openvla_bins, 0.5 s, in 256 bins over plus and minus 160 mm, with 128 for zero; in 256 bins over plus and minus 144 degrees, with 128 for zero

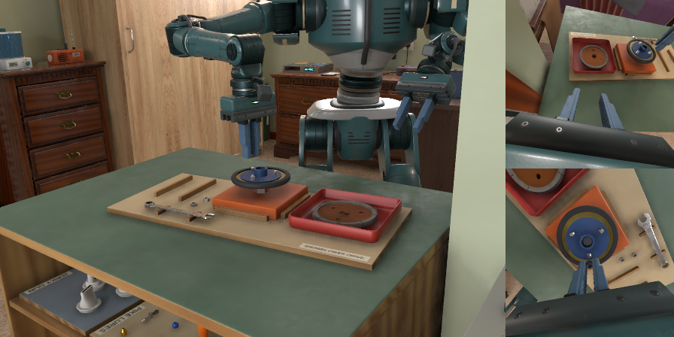R -4 -37 1061, 5 96 29, -80 21 -56, 12. L 330 -94 1065, -47 84 -27, -70 -18 69, 36. Base. Camera 396, -4 -95 -30

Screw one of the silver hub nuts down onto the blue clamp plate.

130 141 130 128 128 128 16 128 128 128 128 128 128 83 128 128 128
